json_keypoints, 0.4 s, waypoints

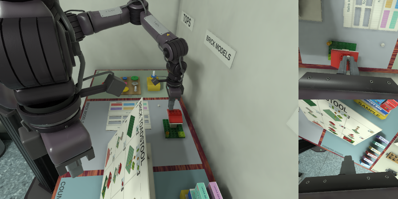R 515 -200 360, 0 0 -100, 91 -42 0, 0. L 513 337 124, 0 0 -100, -52 85 0, 8. Base. Camera 699 -300 642, -34 73 -59, 89 45 4
{"right": {"points": [515.4, -199.3, 480.3, 506.4, -195.8, 360.3, 524.6, -204.1, 360.4]}, "left": {"points": [513.0, 337.2, 244.5, 506.0, 349.2, 124.5, 520.5, 325.5, 124.5]}, "base": [0.0, 0.0, 0.000]}

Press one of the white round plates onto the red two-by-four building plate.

{"right": {"points": [515.4, -200.2, 480.2, 505.9, -195.7, 360.2, 524.9, -204.6, 360.2]}, "left": {"points": [512.5, 335.2, 245.2, 507.6, 344.0, 125.3, 518.0, 326.9, 125.2]}, "base": [-0.1, 0.0, 0.000]}
